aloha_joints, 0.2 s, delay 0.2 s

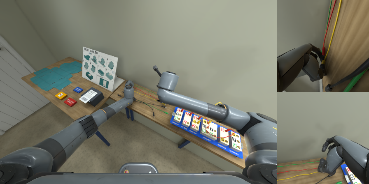R joints 40 54 -52 126 18 -97 134, 580 -158 201, 43 28 -86, 52 -85 -1, 13, tips 17 26 108, 26 67 109, 6 44 75, -13 40 66. L joints 42 13 -54 49 -30 -42 41, 753 109 6, 49 55 -68, -84 51 -19, 0, tips 17 -36 107, 25 -57 108, 6 -44 73, -13 -40 64. Torso joints 721. Base. Head 0 48. Camera 128 0 624, 67 0 -74, 0 -100 0
[0.730, 0.232, -0.934, 0.847, -0.517, -0.734, 0.724, 0.00, 0.017, -0.036, 0.107, 0.025, -0.057, 0.108, 0.006, -0.044, 0.073, -0.013, -0.040, 0.064, 0.690, 0.951, -0.915, 2.194, 0.318, -1.694, 2.338, 0.14, 0.017, 0.026, 0.108, 0.026, 0.067, 0.109, 0.006, 0.044, 0.075, -0.013, 0.040, 0.066, 0.721, 0.000, 0.000, 0.000, -0.001, 0.836]

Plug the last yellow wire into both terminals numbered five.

[0.729, 0.231, -0.937, 0.836, -0.518, -0.729, 0.727, 0.00, 0.018, -0.042, 0.103, 0.024, -0.050, 0.104, 0.006, -0.044, 0.068, -0.013, -0.040, 0.059, 0.692, 0.949, -0.916, 2.192, 0.319, -1.694, 2.337, 0.14, 0.017, 0.026, 0.108, 0.026, 0.067, 0.109, 0.006, 0.044, 0.075, -0.013, 0.040, 0.066, 0.720, 0.000, 0.000, 0.000, -0.002, 0.836]
